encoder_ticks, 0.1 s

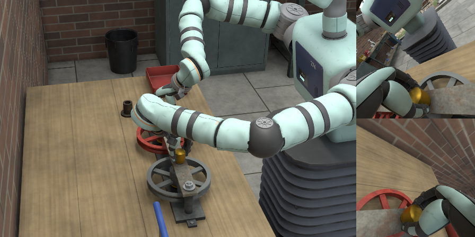R joints 106 43 -95 105 107 -114 169, 517 -109 116, 0 0 -100, 70 -72 0, 27, tips 13 19 104, 18 59 105, 3 57 106. L joints 86 40 -67 65 163 -121 -59, 515 112 117, 0 0 -100, 82 57 0, 27, tips 12 -18 105, 18 -58 105, 3 -57 106. Torso joints 216. Base. Camera 767 1246 970, -18 -83 -53, -98 21 0
3258,2535,963,3245,3271,747,3975,27,13,19,104,18,59,105,3,57,106,3029,2505,1288,2787,3897,666,1376,27,12,-18,105,18,-58,105,3,-57,106,216,0,0,2048

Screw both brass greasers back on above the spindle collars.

3195,2596,1026,3316,3123,817,3770,29,13,17,104,18,61,105,3,59,105,2988,2566,1320,2878,3800,841,1465,29,13,-16,105,18,-60,105,3,-59,106,216,0,0,2048
